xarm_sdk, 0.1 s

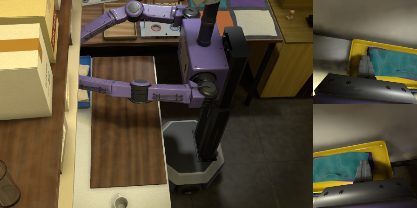R 788 -154 21, 61 8 -79, 4 -100 -7, 0. L 792 77 24, 61 -9 -79, -7 -100 7, 0. Base. Camera 460 1220 1540, -10 -58 -81, -99 10 6
right.set_servo_cartesian([788.3, -153.6, 20.7, -174.8, -37.7, -0.9])
right.set_gripper_position(0)
left.set_servo_cartesian([792.0, 76.7, 24.0, 175.1, -37.9, -0.8])
left.set_gripper_position(0)
base.move(0.0, 0.0, 0.0)

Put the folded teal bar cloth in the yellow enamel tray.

right.set_servo_cartesian([778.6, -154.8, 37.7, -173.9, -42.2, -0.7])
left.set_servo_cartesian([781.6, 78.3, 40.1, 173.7, -42.1, -0.6])
left.set_gripper_position(3)
